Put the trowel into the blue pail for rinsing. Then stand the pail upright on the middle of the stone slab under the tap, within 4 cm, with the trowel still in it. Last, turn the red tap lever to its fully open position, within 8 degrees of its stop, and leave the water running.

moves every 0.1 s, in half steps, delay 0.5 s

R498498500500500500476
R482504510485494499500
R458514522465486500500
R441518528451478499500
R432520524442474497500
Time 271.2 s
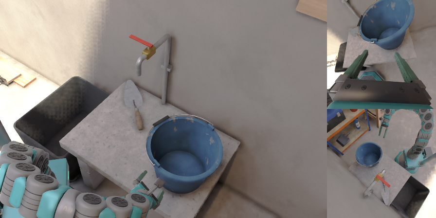C550 R504757381523566571567543439080e429696339

R431522528437472496500
R433522538439470496500
R435528558451468499500
R444534577466470502500e474490611
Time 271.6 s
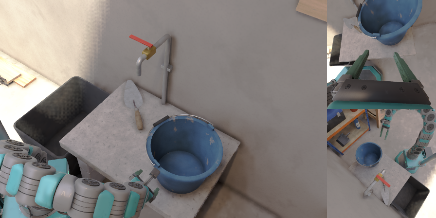C550 R498760384518578560572531438070e427691345

R451538591479474505500e488502589
R456540601490476509500
R460542604496480509500
R465542605500482510500
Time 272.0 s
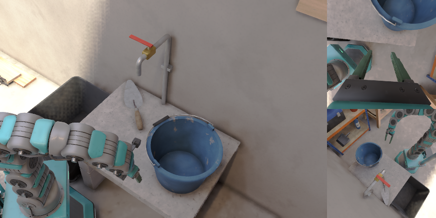C550 R483765393512597522585502448056e418677373

R467544606504482509500
R469544608506484509500
R474544609506484507500e532518550
R483544611507484504500
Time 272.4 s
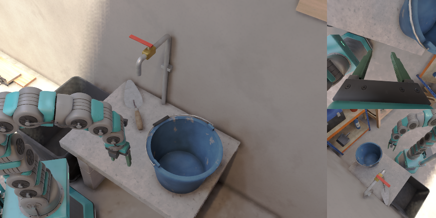C550 R472774413505600508594498466056e414677396

R493542612508484500500
R501542613509484496500
R512540614512484491500
R524538613511484487500
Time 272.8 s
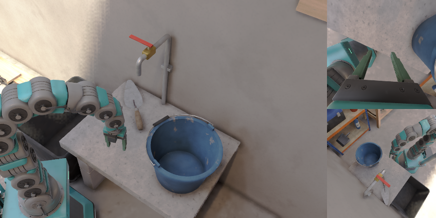C550 R465784437498600509598504478056e418680410

R534534613512484483500
R539530614514482480500
R543524615515480476500
R543520615516480474500
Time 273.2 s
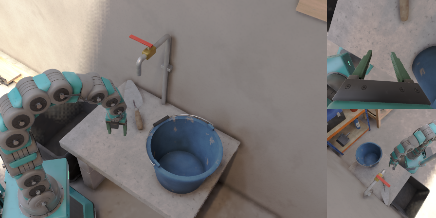C550 R464794461499599512600502491056e424685425

R538518604515482476500e518532549
R530512587514484480500
R517506558509490488500
R510502524
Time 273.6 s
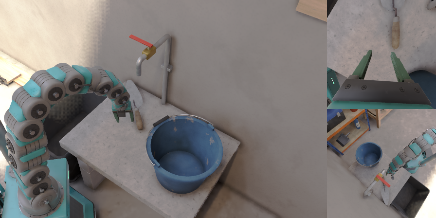C550 R471802486509598519599490505056e429692441

R503498505503500497500
hold
hold
hold
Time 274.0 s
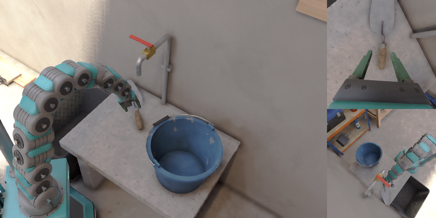C550 R478805505520594528595474516056e432699452

hold
R500496498
hold
hold
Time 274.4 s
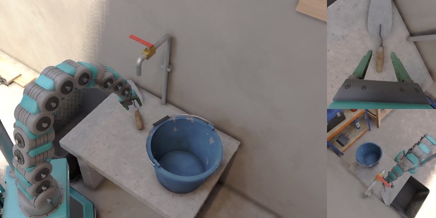C550 R479806509523592530594471517056e432700454

R500502500
R503516503
R506532507
R509544512
R511548514
R509542510
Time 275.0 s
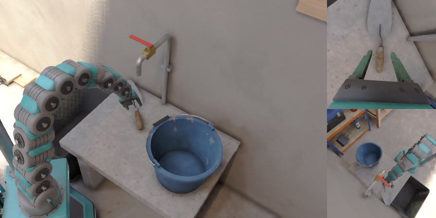C550 R479805509523592531594471517056e432700454

R506532509
R503514505
hold
hold
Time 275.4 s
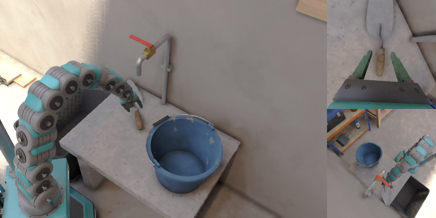C550 R481812511523592531594471517056e435704457

R500498500
R500498500500500500460
R500498498500500500460
R500498498502500500460
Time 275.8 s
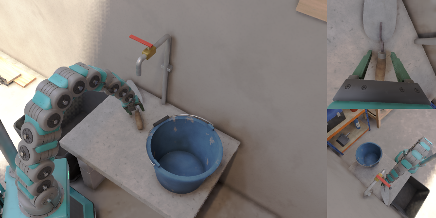C550 R483820513523593530594471517056e438709461

hold
R500498498500500500460
R500498498500500500462
hold
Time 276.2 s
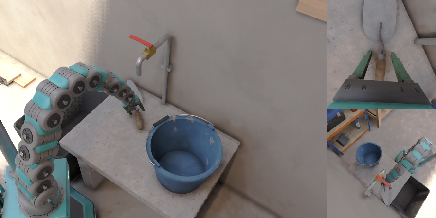C550 R483820513523593530594471517056e438709461

hold
R495494497
R483472490
R470444478
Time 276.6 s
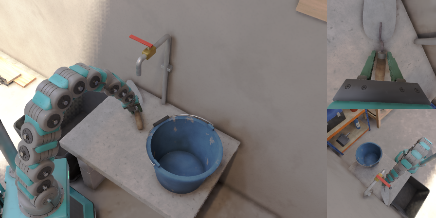C550 R483820513523592531594471517029e439709461

R461424464
R458418452
R463412445
R470414439498502500500
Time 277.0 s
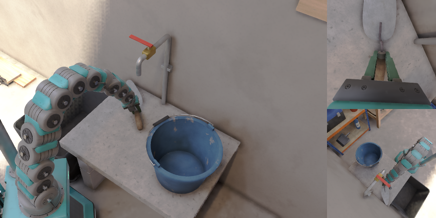C550 R482820512523592531594471517022e439709461

R476418432498506500500e453450431
R482420424499508502500e457454428
R492426420499512502500e456462432
R499430414498514500500
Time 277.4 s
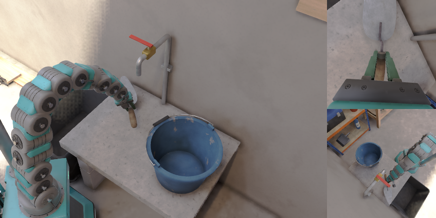C550 R474805505523592532594471517022e428698451

R506434412498516500500
R511438407498516500500
R522442407498516500500
R527446403498516500500
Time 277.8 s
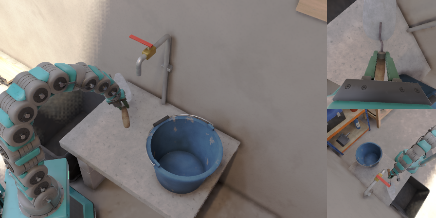C550 R469787491524592531595471513022e416687434

R533454404498518500500
R540458405496518501500e500484457
R546460405496516499500
R552462404494516499500
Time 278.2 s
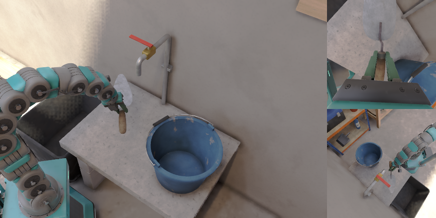C550 R470772472527592528596471503022e407680419

R556468405492516500500
R563476407492516500500
R568480410492518500500
R572484413492518502500
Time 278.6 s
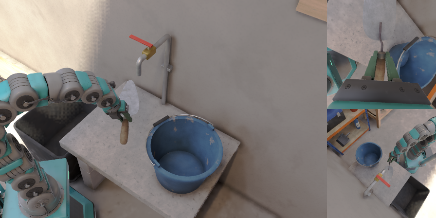C550 R477762451530593523596472491022e405676408

R580492420492516502500
R585496425492516500500
R587504431490516502500
R588504438492516500500
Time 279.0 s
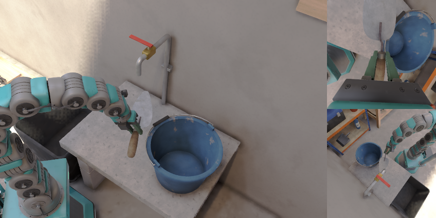C550 R489755431532594516594471481022e410674402

R577510453494514499500e577516497
R563508469496510499500e561516498
R535506484496506501500e537512502
R511500493e511504502
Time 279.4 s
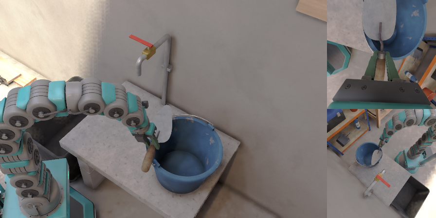C550 R506753413531595506591472471022e425674400

R500496498500500498500
hold
R500498498498500500500
R502506501485500506500
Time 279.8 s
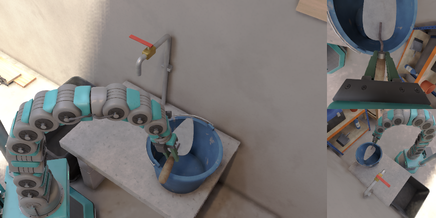C550 R523755403530595499589471464022e442677399

R504516507470500513500
R505526513465500516500
R508532517466500514500
R509538521466500514500
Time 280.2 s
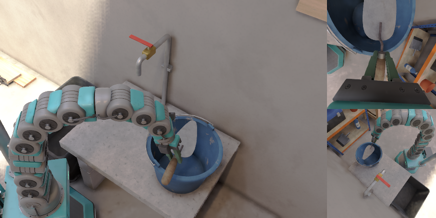C550 R524755402531595498588471463022e443678400

R510550524466500514500
R510556524470500513500
R512556524476500510500
R508550519483500506500
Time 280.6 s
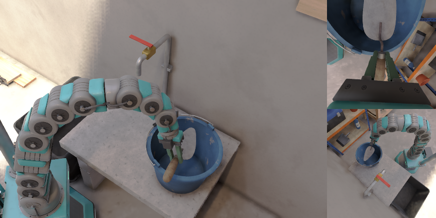C550 R525759404522595479591472468022e450681413

R503542514491500504500
R502532508495500503500
R501526506497500503500
R501522504496500501500
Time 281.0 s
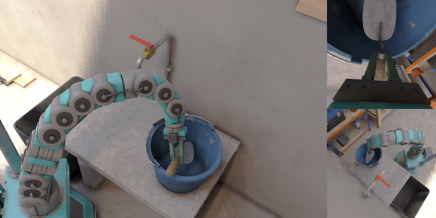C550 R528770410513589456593474475022e460694431

R500518502
R500510500
hold
hold
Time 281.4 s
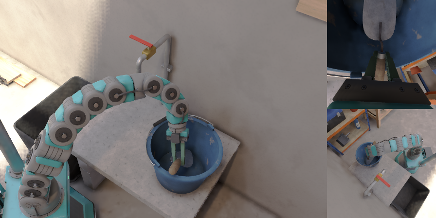C550 R529780413509585447594476478022e466703438

hold
hold
R498500499500500500534
hold
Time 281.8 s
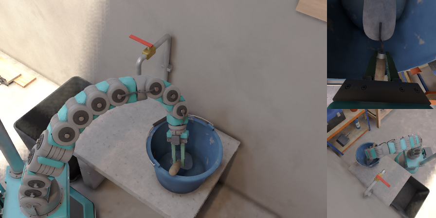C550 R530785414509583445595476478022e467706440

hold
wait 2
R500498498
hold
hold
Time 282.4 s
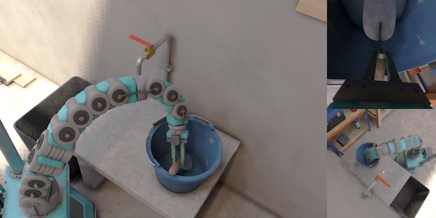C550 R530785414508583445595476479022e468706441

hold
hold
R497482503
R492454510
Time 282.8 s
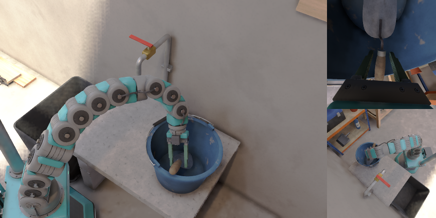C550 R530785414509583445595476478053e468706440

R481430515510492500500
R469420517524476497500
R457420516532466495500e407406444
R446440508532464495500e404416430
R443460501529466493500e402434422
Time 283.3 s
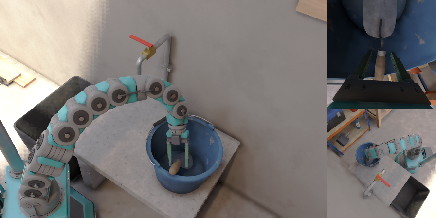C550 R530784414508583445595476478056e467706440

R438470498529466491500
R432482497528464489500
R427492494528464487500
R429502496528466487500
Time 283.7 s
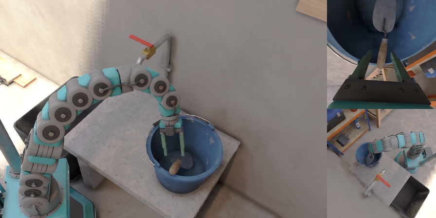C550 R523767418518590460597476490056e452690433

R438512498524468488500
R455516500517476492500
R480508501507490496500
hold
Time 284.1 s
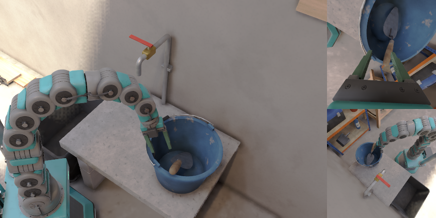C550 R509761418532594488595469511056e430677414

hold
R500500498
hold
R501502498
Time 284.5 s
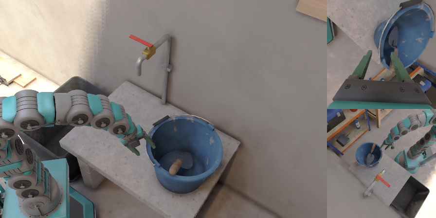C550 R496763418540591513587458526056e413677392

R508516500
R515534505
R520548508
R522554507
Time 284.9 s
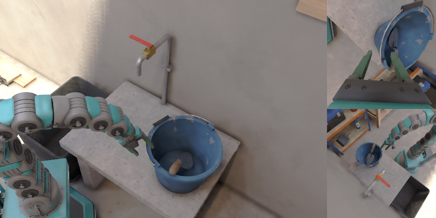C550 R495764418541590514586457526056e413678391

R526556506
R524554507
R522544507
R515536505
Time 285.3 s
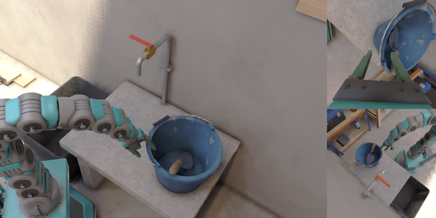C550 R498769419541590514586457526056e416679392

R509524502
hold
hold
hold
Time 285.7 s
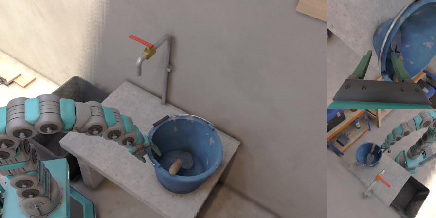C550 R503781421540590514587457526056e425683395

hold
hold
R498498499500500500460
R498498499500500500460
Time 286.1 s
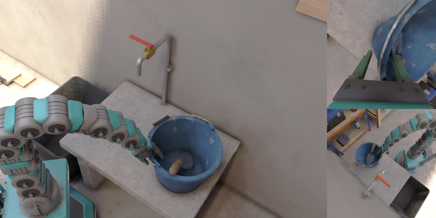C550 R505786421541590514587457526056e430686397

R500498498500500500460
R500500500500500500460
R500500500502500500460
R500498498502500500465
R500498498500500500500
hold
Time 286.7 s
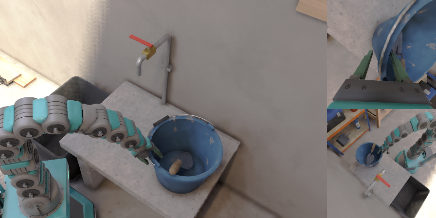C550 R505785421541590514586457526048e429686397

R497484503
R488464511
R477450526
R463454543e449482520
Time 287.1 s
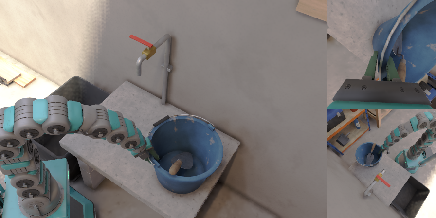C550 R505786421540591514587458526019e430686396

R456468557
R448482561
R448490561
R448492561
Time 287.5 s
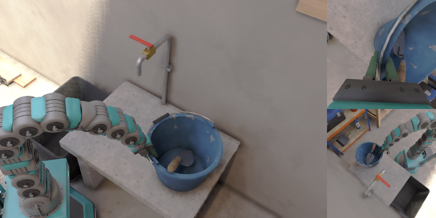C550 R503782423538592513588460526019e428684398

R447496562
R446500560
R448504557
R451506556
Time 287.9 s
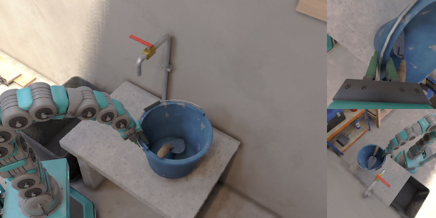C550 R494777434539591513588459526019e418681405

R458512549
R469520536
R481522523
R492522510
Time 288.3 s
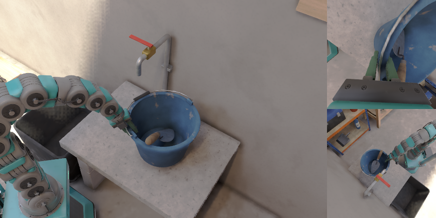C550 R481777450539591513587459526019e408681415

R497516503
hold
hold
hold
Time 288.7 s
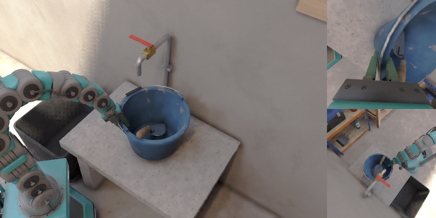C550 R472782460539591513587459526019e402684423

R501498498501500494537
hold
hold
hold
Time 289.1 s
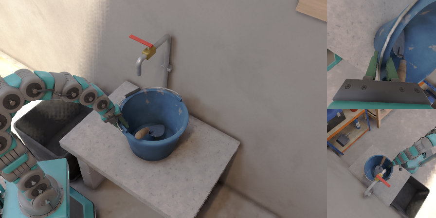C550 R472786461538591513588459526019e402686426

R500498498
hold
hold
hold
R500496498
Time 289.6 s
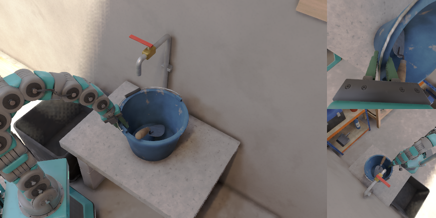C550 R472786461539591513587459526021e402686426

R493474496e492488481
R484444491500498500500e476478469
R479416490498494500500
R480396494496488499500
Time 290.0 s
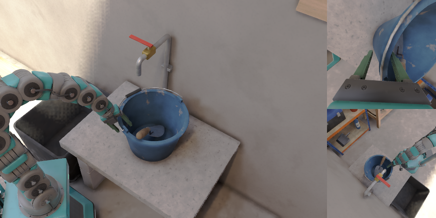C550 R472785461541590514587457526056e401686426

R479392505489470498500
R478400511483450498500
R481404517483440498500
R485406522483436498500e530466454
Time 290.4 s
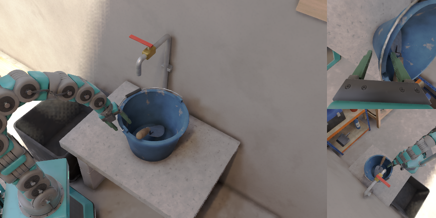C550 R470780460541590514586457527056e398683422

R487406525483436496500e539470464
R490404529484436493500
R496400534488434491500
R499394539491434488500
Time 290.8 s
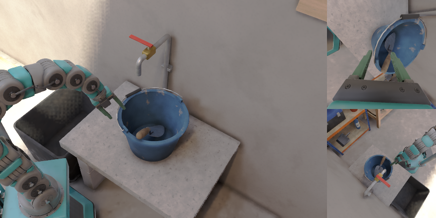C550 R465757461539591516577458549056e392675412

R503394547496436482500
R506396554499438478500
R514400562502442473500
R517406566505444468500
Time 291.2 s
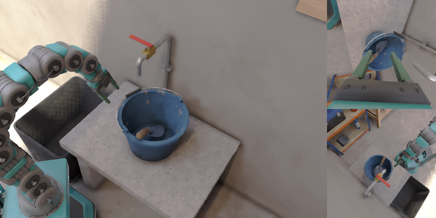C550 R461736466532592522543465583056e400669404

R520424559506452472500
R519444547503464477500
R512468526501480485500
R504488507
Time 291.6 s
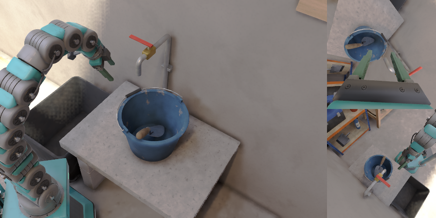C550 R462713477530589534494467594056e407664405

hold
R500498498502500500500
hold
hold
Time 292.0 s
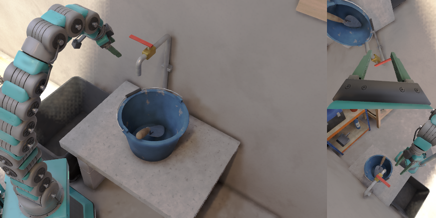C550 R466696489533582547455470584056e412663410

R518498523500500500460
R534496548500500500460
R544500566500500500460
R551496568
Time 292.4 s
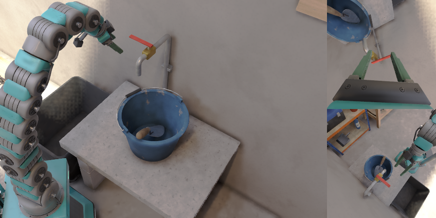C550 R466695490534581548452471583056e412663411

R551502570502500500460
R548508567502500500463
R540518556
R534528548
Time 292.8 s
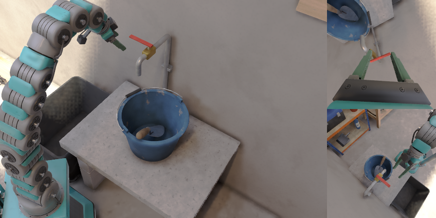C550 R470694496533581548452471583055e415664418

R524534533
R515534521
R499524502
R484514485
